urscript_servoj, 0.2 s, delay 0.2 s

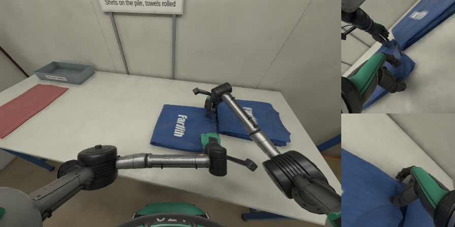R joints 40 22 -30 78 18 -77 35, 602 -214 830, -13 3 -99, 97 -22 -14, 59, tips 15 10 124, 24 84 125, 6 84 125, -10 40 66, -22 39 60. L joints 48 1 -88 96 0 -84 77, 371 -179 829, 14 -4 -99, -96 26 -15, 59, tips 15 -10 124, 24 -84 125, 6 -84 125, -10 -40 66, -22 -39 59. Torso joints 290. Base. Head 0 43. Camera 117 0 1344, 67 0 -74, 0 -100 0
servoj([0.7020, 0.3869, -0.5224, 1.3545, 0.3073, -1.3393, 0.6159]) # right
rq_move(99) # right
set_thumb([0.015, 0.010, 0.124]) # right
set_index([0.024, 0.084, 0.125]) # right
set_middle([0.006, 0.084, 0.125]) # right
set_ring([-0.010, 0.040, 0.066]) # right
set_little([-0.022, 0.039, 0.060]) # right
servoj([0.8425, 0.0236, -1.5330, 1.6743, -0.0055, -1.4658, 1.3441]) # left
rq_move(99) # left
set_thumb([0.015, -0.010, 0.124]) # left
set_index([0.024, -0.084, 0.125]) # left
set_middle([0.006, -0.084, 0.125]) # left
set_ring([-0.010, -0.040, 0.066]) # left
set_little([-0.022, -0.039, 0.059]) # left
set_torso([0.290])
set_base([0.000, 0.000, 0.0000])
set_head([0.0010, 0.7515])

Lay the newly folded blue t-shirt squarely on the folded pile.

servoj([0.6959, 0.3853, -0.5241, 1.3478, 0.3037, -1.3276, 0.6173]) # right
set_ring([-0.010, 0.041, 0.065]) # right
set_little([-0.021, 0.039, 0.060]) # right
servoj([0.8367, 0.0229, -1.5375, 1.6613, -0.0121, -1.4540, 1.3483]) # left
rq_move(100) # left
set_thumb([0.015, -0.009, 0.124]) # left
set_index([0.024, -0.083, 0.125]) # left
set_middle([0.007, -0.084, 0.125]) # left
set_ring([-0.010, -0.040, 0.065]) # left
set_little([-0.022, -0.039, 0.058]) # left
set_base([0.000, 0.000, -0.0001])
set_head([-0.0009, 0.7506])
